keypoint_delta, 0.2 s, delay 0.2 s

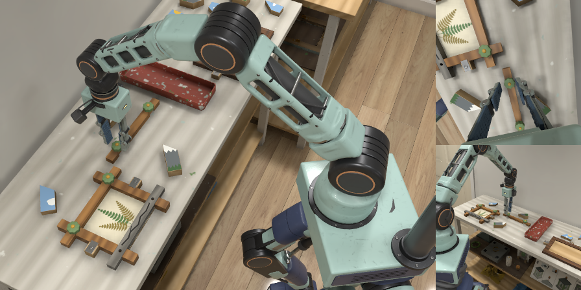R -231 1074 788, 1 100 -1, -90 1 43, 39. Base. Camera 1930, 2 81 58, 100 -2 0

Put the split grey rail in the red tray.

R521481432496500501504500498 B500500500
